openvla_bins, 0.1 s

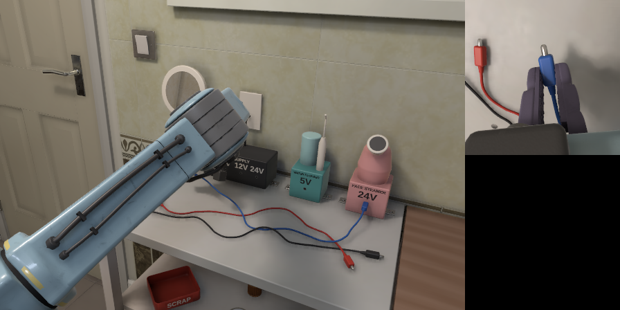R -112 43 989, -38 69 62, 61 -32 73, 12. Base. Camera 522, 2 -91 -42

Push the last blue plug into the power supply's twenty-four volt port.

135 128 128 128 141 134 0 128 128 128
